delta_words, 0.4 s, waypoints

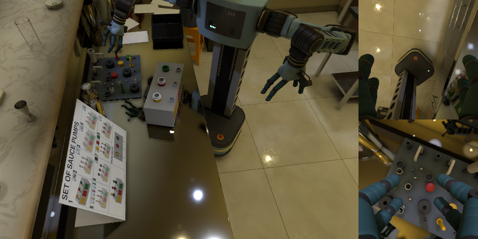R -347 765 1034, -43 86 -28, -52 1 85, 46, tips 19 -31 131, 19 31 131, -19 31 131, -19 -31 131. L 381 662 634, 0 100 1, -96 0 -27, 112, tips 19 66 131, 19 -66 131, -19 -66 131, -19 66 131. Base. Camera 1000, 0 80 60, 100 0 0

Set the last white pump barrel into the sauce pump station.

R left 147 down 29 away 95 tipnear 1 cw 3 tipleft 2 close 1t500500500i500500500m500500500r500500500 L right 0 B500500500
